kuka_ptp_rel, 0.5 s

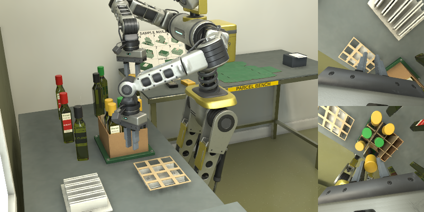R joints 115 -3 -104 91 116 -75 38, 350 95 1066, 0 1 -100, 76 -65 -1, 33. L joints 103 66 -123 94 -86 68 57, 437 391 922, 0 0 -100, 52 -85 0, 22. Torso joints 463. Base. Camera 714 1587 1522, -28 -89 -35, -95 31 -3

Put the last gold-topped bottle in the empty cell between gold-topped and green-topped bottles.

R: PTP_REL {A1 -6.61, A2 -2.26, A3 -7.05, A4 1.07, A5 -6.59, A6 7.92, A7 2.52}
R: GRIP(0.0)
L: PTP_REL {A1 -0.06, A2 -0.01, A3 -0.03, A4 0.02, A5 -0.05, A6 -0.09, A7 0.04}
